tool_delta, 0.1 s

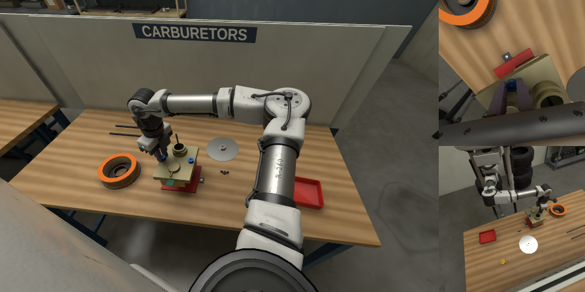R -206 502 418, -1 100 0, 43 0 90, 17. Base. Head 26 47. Camera 639, 0 73 68, 100 0 0

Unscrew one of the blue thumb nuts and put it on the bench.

R499501501500500441483 B500500500 E501500
